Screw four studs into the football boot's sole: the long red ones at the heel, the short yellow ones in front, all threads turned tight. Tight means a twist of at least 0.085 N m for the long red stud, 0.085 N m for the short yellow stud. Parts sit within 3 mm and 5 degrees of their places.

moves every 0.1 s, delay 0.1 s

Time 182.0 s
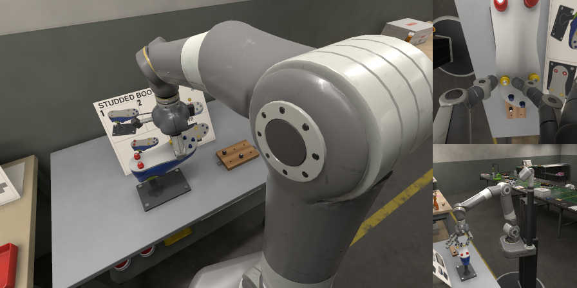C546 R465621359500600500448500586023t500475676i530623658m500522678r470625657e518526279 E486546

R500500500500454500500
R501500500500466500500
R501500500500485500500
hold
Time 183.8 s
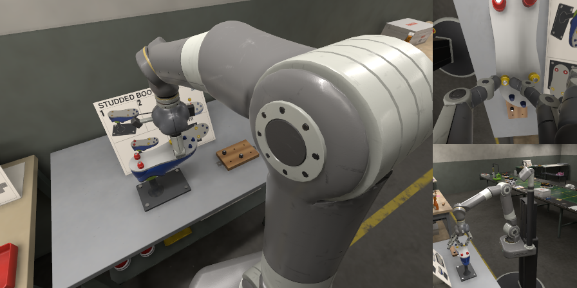C546 R465621359500600500484500599013t500481676i530615665m500517678r470612667e518526279 E486546

R500500500500547500500i500492505m500486495r500495503
R500500500500546500500r500494503
R500500500500546500500i500492505m500487495
R500500500500547500500t500508497i500494503m500489496
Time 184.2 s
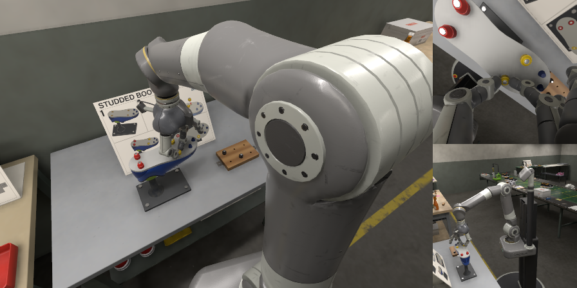C546 R465621359500600500554500584012t500482676i530608669m500517678r470605671e518526279 E486546

R500500500500547500500
R500500500500546500500t500507498i500499500m500490497r500502500
R500500500500546500500t500505498i500504498m500493497r500504498
R500500500500547500500i500506497r500505497
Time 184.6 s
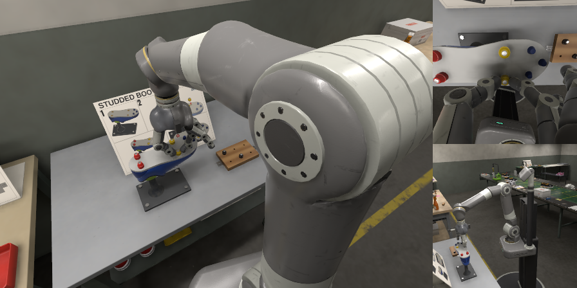C546 R465621359500600500596500527012t500482676i530603671m500517678r470605671e518526279 E486546

R500501500500547500500i500506497r500505497
R500500500500546500500i500505497r500505497
R501500500500546500500
R500500500500547500500
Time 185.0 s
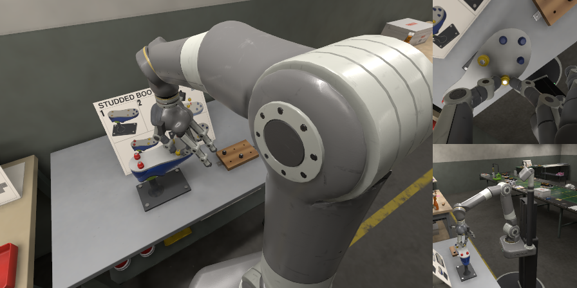C546 R465621359500600500590500456013t500482676i530610668m500518678r470611668e518526279 E486546

R500500500500547499500
R500500500500544499500t500504499i500501499m500494498r500501499
R500499500500528500500t500501499i500501500m500498499
R501498500t500499500i500499500m500501500r500499500
